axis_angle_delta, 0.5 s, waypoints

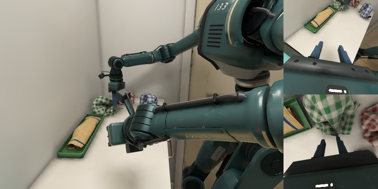R 525 -234 847, 5 -3 -100, -3 -100 3, 35. L 388 223 922, 41 -70 -59, -88 -46 -7, 50. Base. Camera 278 683 1208, 11 -94 -32, -99 -12 0

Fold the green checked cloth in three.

right position: 0.3 -5.4 -2.8; rotation: 0.08 0.12 -0.99 19.8
left position: -4.2 2.2 0.1; rotation: -0.96 -0.26 0.07 16.6
base: 0.0 0.0 0.0
